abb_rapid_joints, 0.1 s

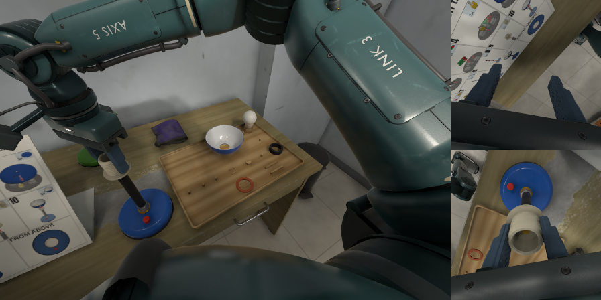R joints 120 -5 -109 80 -55 77 117, 407 100 228, 0 0 -100, 67 75 0, 37. L joints 115 73 -88 108 105 -111 -20, 380 361 301, 1 0 -100, -86 -52 -1, 64. Torso joints 320. Base. Head -22 45. Camera 104 -30 501, 66 -26 -71, -37 -93 0
T_ROB_R: MoveAbsJ [120.3,-5.3,-109.3,79.5,-55.0,76.6,117.0], vmax, fine, tool0;
T_ROB_R: g_MoveTo 37.0;
T_ROB_L: MoveAbsJ [115.0,72.7,-88.3,108.4,105.4,-111.1,-20.1], vmax, fine, tool0;
T_ROB_L: g_MoveTo 63.8;
Set_torso [320.3];
Set_base [0.0,0.0,0.0];
Set_head [-21.8,44.9];

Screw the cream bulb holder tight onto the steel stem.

T_ROB_R: MoveAbsJ [123.8,-6.9,-113.6,79.7,-50.9,73.4,144.7], vmax, fine, tool0;
T_ROB_R: g_MoveTo 0.0;
T_ROB_L: MoveAbsJ [115.0,72.6,-88.3,108.3,105.4,-111.1,-20.1], vmax, fine, tool0;
